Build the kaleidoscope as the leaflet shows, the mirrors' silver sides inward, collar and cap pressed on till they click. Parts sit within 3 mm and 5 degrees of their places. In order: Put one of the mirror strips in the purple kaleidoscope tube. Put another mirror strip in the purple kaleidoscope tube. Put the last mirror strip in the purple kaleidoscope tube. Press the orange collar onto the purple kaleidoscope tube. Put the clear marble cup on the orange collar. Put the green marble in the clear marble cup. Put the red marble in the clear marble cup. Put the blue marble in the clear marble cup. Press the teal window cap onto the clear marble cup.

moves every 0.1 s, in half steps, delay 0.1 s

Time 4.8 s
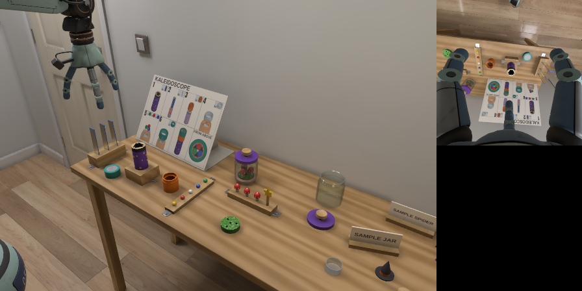C531 R404593480500600501452500588142t500418647i571541647m429541647e360521405

hold
B503499504
B512495513
B525490526
B537485539
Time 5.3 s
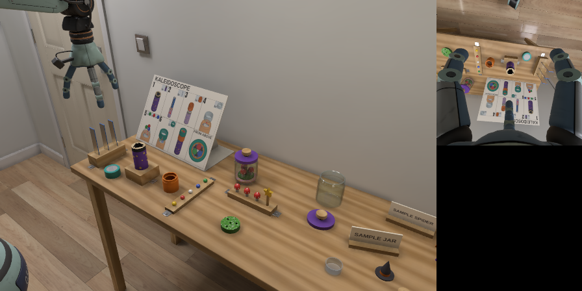C531 R404593481501600501450500587142t500418647i571541647m429541647e361521406

B548482549
B554480555
B557479559
B559479562
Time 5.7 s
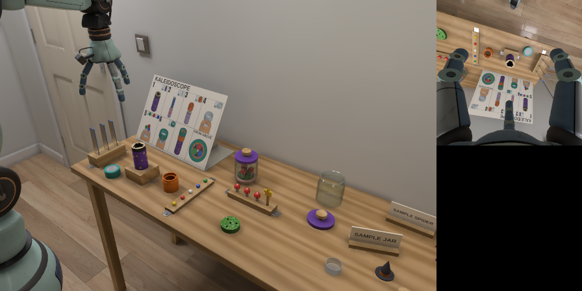C531 R414593492500600500437500578142t500418647i571541647m429541647e380521411

B558479561
B553481556
B546483548
B536486538
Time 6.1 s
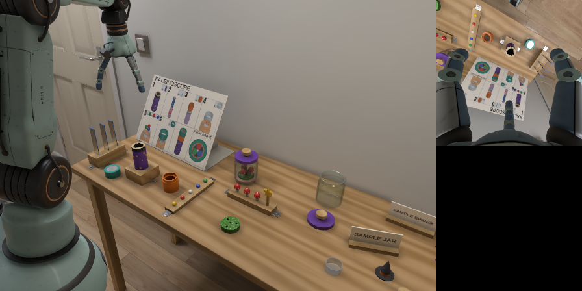C531 R421593507500600500425500566142t500418647i571541647m429541647e402521421

B523491525
B511496512
hold
hold
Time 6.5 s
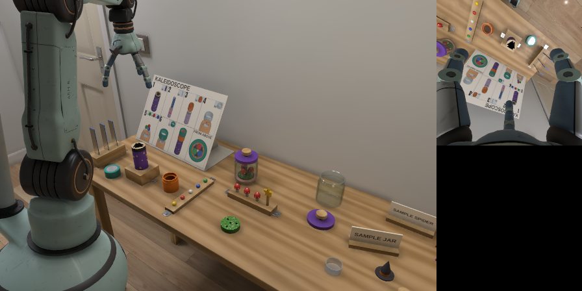C531 R423593513500600500421500561142t500418647i571541647m429541647e412521427

hold
hold
hold
hold
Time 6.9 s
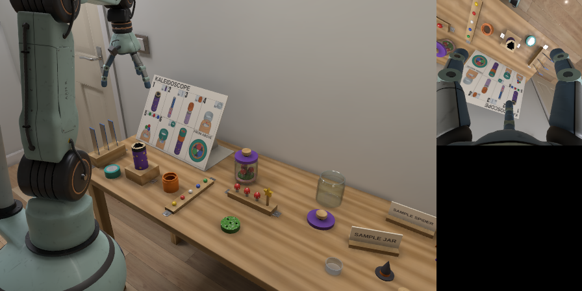C531 R423593512500600500421500561142t500418647i571541647m429541647e412521427

hold
R482510514500506500500t500508500i493496500m507496500
R461522532500514500500t500512500i490494500m510494500
R442534547500538500500t500511500i490494500m510494500
R428542556500562500500t500509499i491495499m509495499
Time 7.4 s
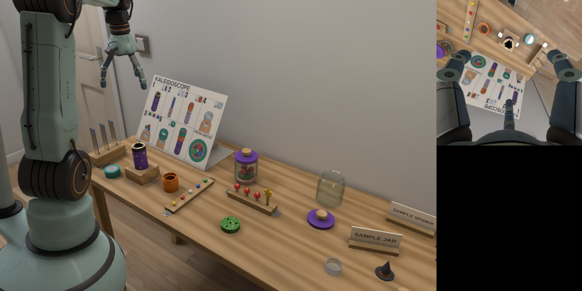C531 R419595515500600500424500565133t500425647i565537647m435537647e412521430

R422542559500576500500t500506500i491495500m509495500
R421544561501586501500t500505500i490495500m510495500
R423544562503588500500t500505500i490494500m510494500
R421544561501590501500t500507500i490494500m510494500
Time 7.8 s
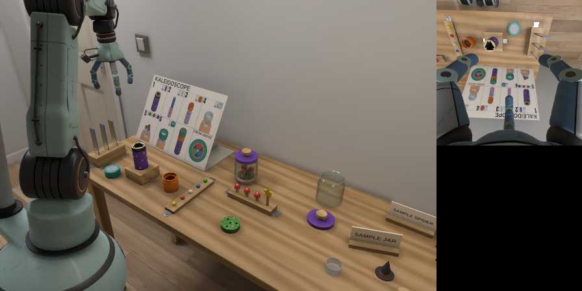C531 R403604528500600500467500595110t500435647i554531647m446531647e409526443

R421544561501590501500t500508500i490494500m510494500
R425546559501586501500t500508500i490494500m510494500
R433556553501576501500t500508500i490494500m510494500
R444564544501564501500t500508500i490494500m510494500
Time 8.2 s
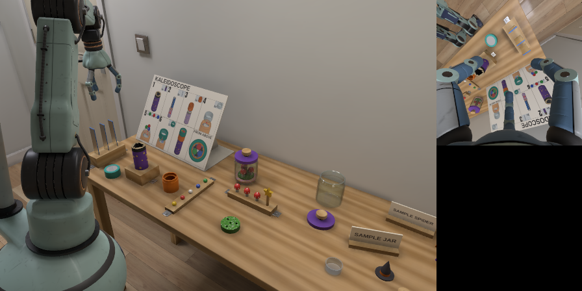C531 R386614541500600499532500595086t500443647i542524647m458524647e402533458

R465558527501542501500t500509500i489494500m511494500
R485546511501520501500t500511500i489494500m511494500
R499524501t500512500i489494500m511494500
Rt500512500i489494500m511494500
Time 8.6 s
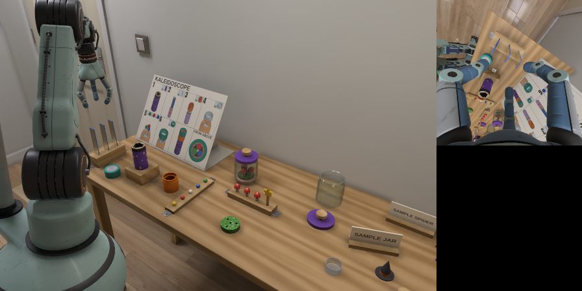C531 R378626548500600499561500579060t500454647i530517647m470517647e398540467

R500502500t500512500i489493500m511494500
Rt500513500i495497500m505497500
Rt500513500i495497500m505497500
Rt500513500
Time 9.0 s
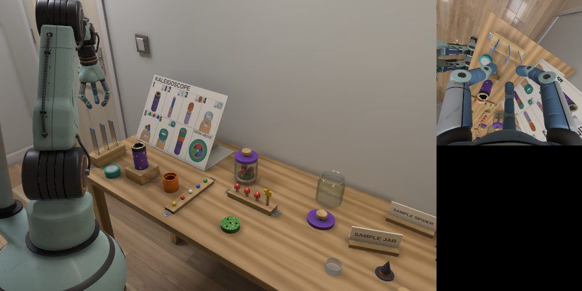C531 R378627548500600500561500579033t500469647i518511647m482511647e398540467

Rt500504498i492495497m508495497
Rt500513493i479488488m520488488
R500504500t500505498i494497497m506496497
R504520498t500511496i490494494m510494494
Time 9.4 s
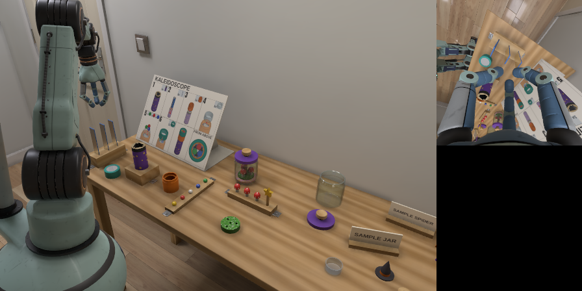C531 R378627548500600500561500579012t500481645i510506644m490506644e398540467

R508542497t500513495i486493491m514493491
R507562495t500496503i508506504m492506504
R507576495500502500500m491507505
R505570497i509507505
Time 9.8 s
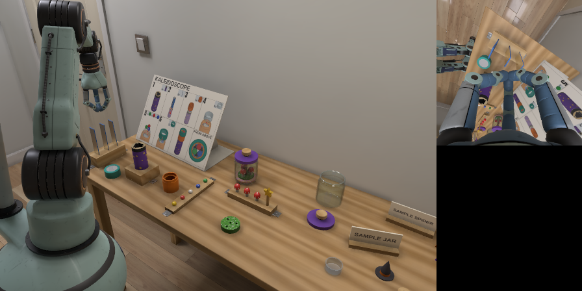C531 R379635547500600500561500579000t500490642i506502642m494502642e398541469

R501560499
R500546500t500499501
R500534500
R500520500
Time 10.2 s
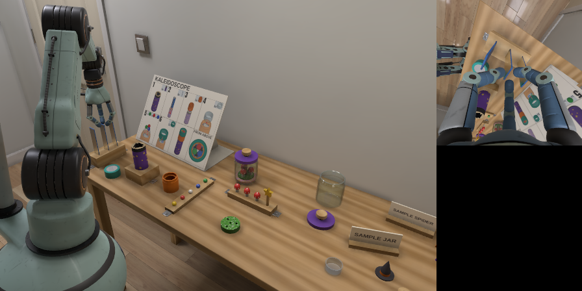C531 R380649547500600500562500579018t500483646i515509647m486508646e398545473

hold
hold
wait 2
R500498500t500505500i496497500m503498500
R500496500
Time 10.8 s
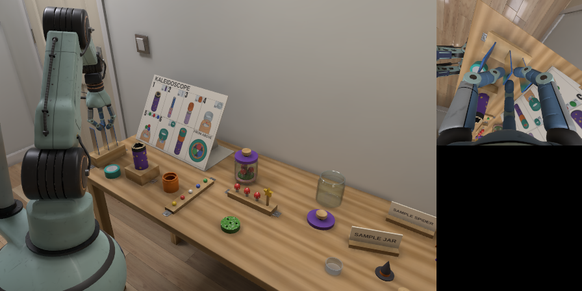C531 R380651547500600500562500579018t500483647i515509647m485509646e398546474

Rt500505500i495497500m504498500
Rt500505500i495497500m504498500
Rt500505500i495497500m504498500
Rt500500499i495497499m504498500
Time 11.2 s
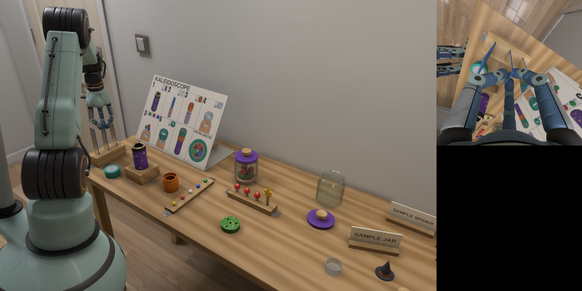C531 R380651547500600500562500579007t500489647i510506647m489506646e398546474

Rt500500499i499500499m504497500
Rm504497500
Rm505497500
R501496499t500504498i495496497m504497497
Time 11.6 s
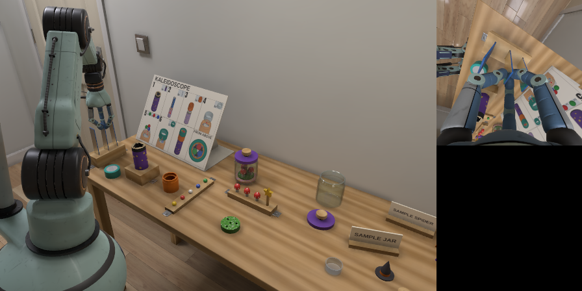C531 R380651547500600500562500579004t500488647i508505647m493505647e398546474

R501476499t500510495i487492493m511493492
R500450500t500516491i480488487m517489486
R503422497498500496500t500516491i480489486m519489486
R512404492495500493500
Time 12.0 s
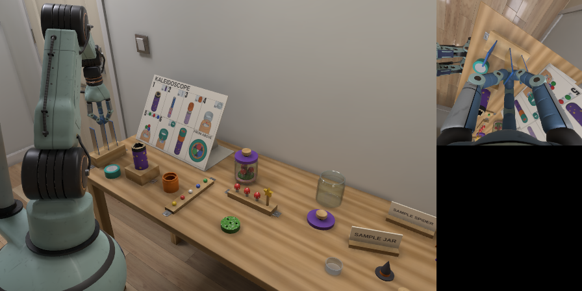C531 R380643547500600500562500579000t500489646i506503645m494503646e398544472

R532398480491498489500i482489487
R552408466486498485500
R571428457483500482500
R584442449483500482500
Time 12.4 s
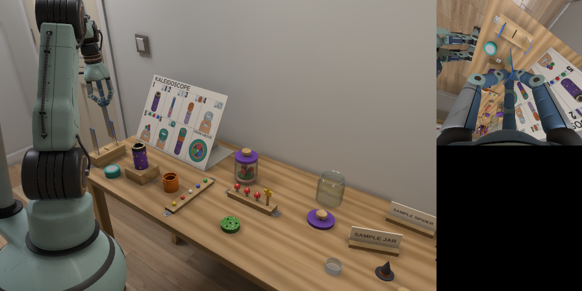C531 R388623541509599493561500579000t500490646i505503645m494503646e400538465

R588450444482498481500
R589456443482498481500
R581478446485500484500
R570500455488500486500
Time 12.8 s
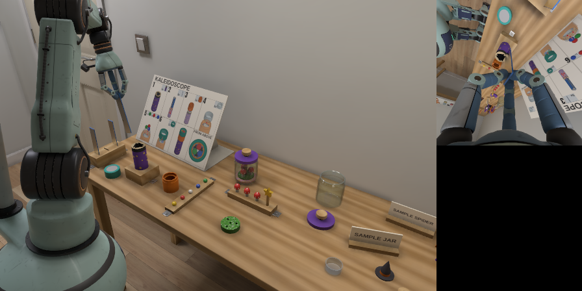C531 R407612529521596482560502580000t500490646i505503645m494503646e405533458

R544522472
R518534489
R503526497499500499500
hold
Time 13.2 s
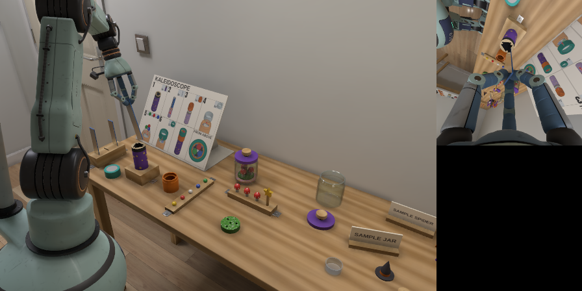C531 R415617523525594478560503580000t500490646i505503645m494503646e407531455

hold
hold
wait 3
R496502496501496496500
R491504492504494493500
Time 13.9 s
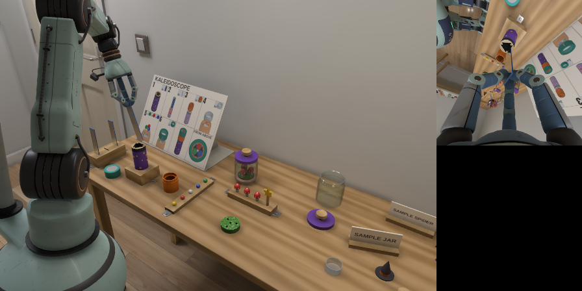C531 R415617523525594477560503580000t500490646i505503645m494503646e407532456

R493504493
R496506496
R500510500501500499500
R501512501
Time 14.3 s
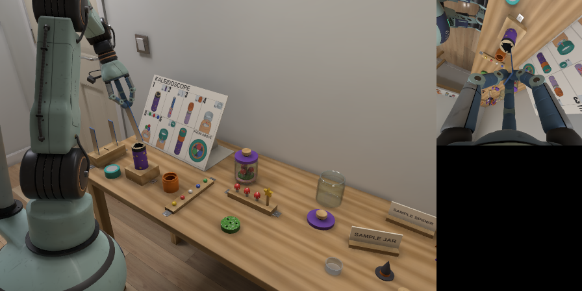C531 R414618522529594480558499581000t500490646i505503645m494503646e406531454

R501508501500500500500
R502504504
R502502507
R500500506
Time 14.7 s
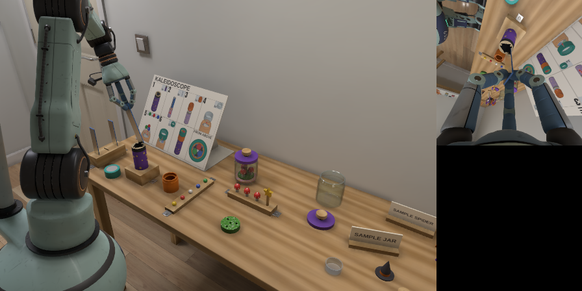C531 R414620523530593480558499581000t500490646i505503645m494503646e406531455

R501498501504500504500
R505496497508500510500
R516496488512500516500
R523498480514500521500
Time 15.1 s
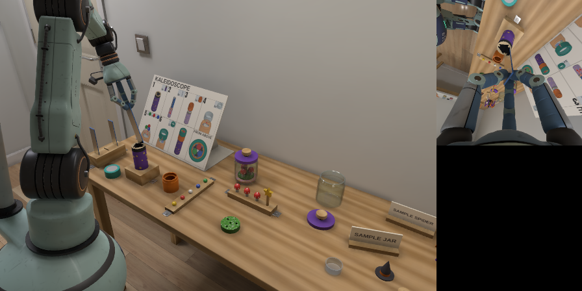C531 R415620523526595483558498581000t500490646i505503645m494503646e407530453

R524502479514500521500
R522506482512500516500
R520510483511502515500
R520512483511502515500
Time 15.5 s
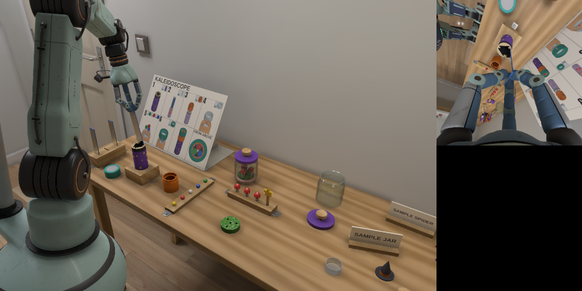C531 R419621519513599493559498581000t500490646i505503645m494503646e411526444

R519516485509502514500
R515516486508502512500
R508510494505500507500
R503502497
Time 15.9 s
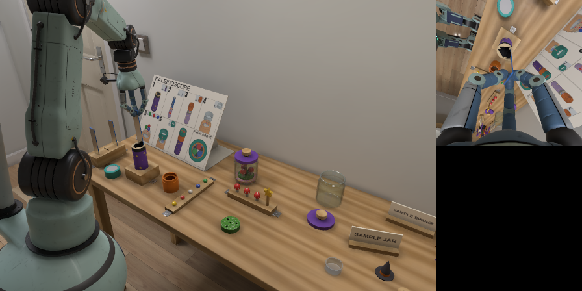C531 R423624516503600500560499580000t500490646i505503645m494503646e413524439

hold
hold
R501528501
R501558501
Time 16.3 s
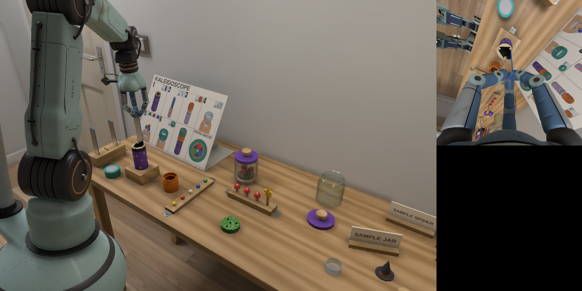C531 R423625516502600501560498580000t500490646i505503645m494503646e413524438

R500580500
R500586500
R500574500
R500560500
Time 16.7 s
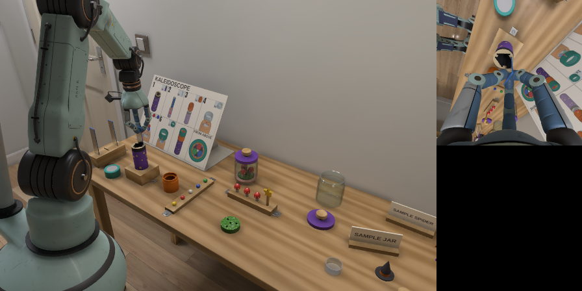C531 R423642516502600500560499580000t500490646i505503645m494503646e414527446

R500540500
R499526499
R500512500
hold
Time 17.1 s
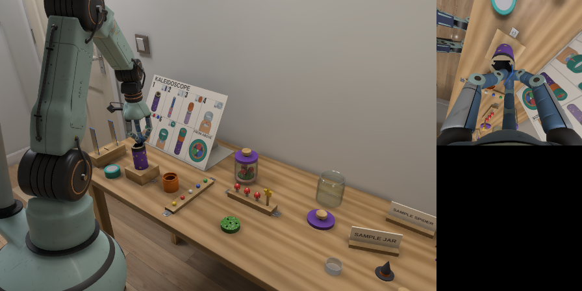C531 R423650516502600500560499580000t500490646i505503645m494503646e415530451

R500500500
hold
Rt500511494i486492491m514492490
Rt500504498i495497497m505497497
Rt500499500i501500500m499501500
Rt500497500i503501500m497502500
Rt500495500i504502500m496502500
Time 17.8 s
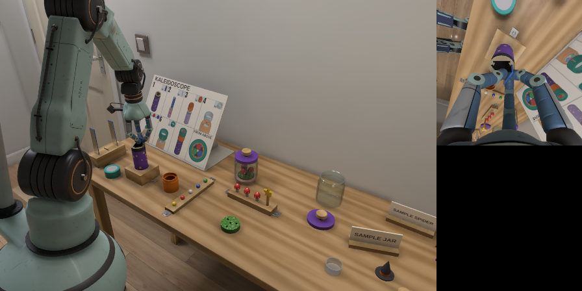C531 R423650516502600500560499580003t500488646i507504646m493504646e415530451

Rt500493500i507504500m493504500
Rt500495500i507504501
Rt500499500m495503500
hold
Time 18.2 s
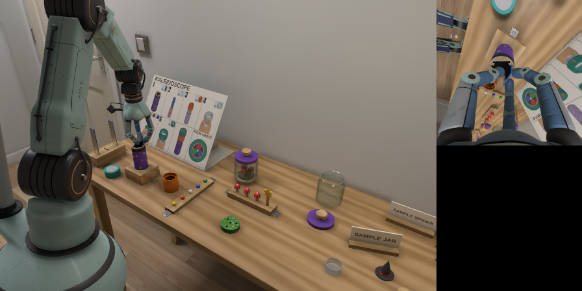C531 R423650516502600500560499580016t500481646i513508646m487508646e415530451

hold
hold
R500472500
R492442503
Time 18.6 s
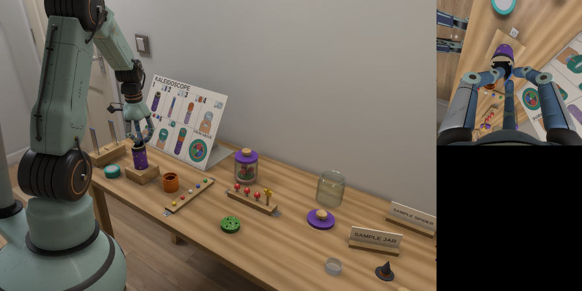C531 R423649516502600500560499580018t500483646i514509646m485509646e415530451

R461434516
R427444531
R400468545499502501500
R385490550
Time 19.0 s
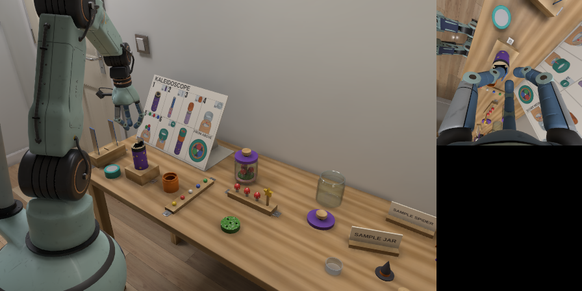C531 R412636521502600500560498580018t500483646i515509647m485509646e412527447

R382500550500502503500
R381500552
R381504552500502503500
R386516548500502503500
